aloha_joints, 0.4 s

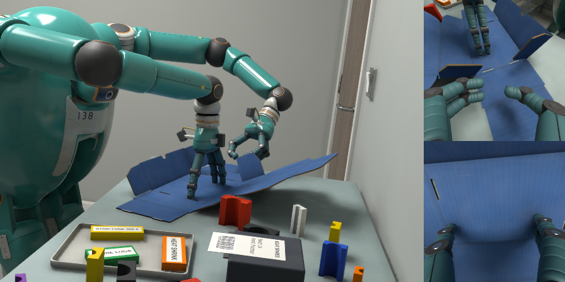R joints 94 30 -82 83 84 -78 -16, 486 5 17, 7 1 -100, 1 100 1, 126, tips 0 -75 146, 12 74 147, -12 74 147. L joints 84 65 -90 75 148 -67 -16, 492 196 47, -19 -69 -70, -93 35 -9, 30, tips 0 24 129, 12 -23 130, -12 -22 130. Torso joints 474. Base. Camera 1015 -1120 393, -41 89 -21, 89 44 9
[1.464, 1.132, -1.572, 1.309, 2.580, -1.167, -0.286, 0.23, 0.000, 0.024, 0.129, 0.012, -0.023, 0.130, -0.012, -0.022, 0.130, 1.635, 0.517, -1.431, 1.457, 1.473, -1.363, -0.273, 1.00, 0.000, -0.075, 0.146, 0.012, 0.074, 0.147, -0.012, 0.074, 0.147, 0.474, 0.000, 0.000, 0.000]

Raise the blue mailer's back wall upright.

[1.337, 1.128, -1.456, 1.296, 2.590, -1.134, -0.175, 0.24, 0.000, 0.025, 0.130, 0.012, -0.023, 0.130, -0.012, -0.023, 0.130, 1.629, 0.514, -1.441, 1.452, 1.459, -1.356, -0.254, 0.93, 0.000, -0.066, 0.149, 0.012, 0.060, 0.151, -0.012, 0.073, 0.147, 0.472, 0.000, 0.000, 0.000]
